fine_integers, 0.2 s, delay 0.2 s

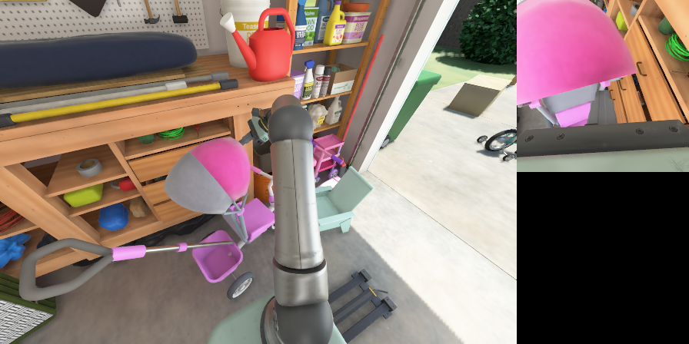R 657 -123 1038, 28 73 -62, 95 -10 31, 0. Camera 7 113 1507, 66 -32 -68, -44 -90 0
65695,-12256,103750,-17770,-18420,-11400,0

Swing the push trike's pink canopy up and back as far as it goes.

63272,-19000,108580,-17777,-18411,-11400,5348
